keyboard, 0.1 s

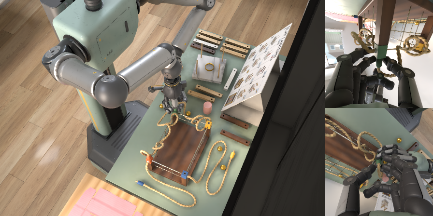R -29 1253 801, -1 100 1, -21 -1 98, 15, tips 0 -16 145, 23 19 147, 0 16 147, -23 -21 97. L -22 1313 807, -1 4 -100, 100 3 -1, 13, tips 0 19 146, 23 -25 146, 0 -12 148, -23 22 97. Base. Camera 1442, -5 85 52, 100 6 0

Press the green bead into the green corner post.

R> d3 f6 x1 L> x13
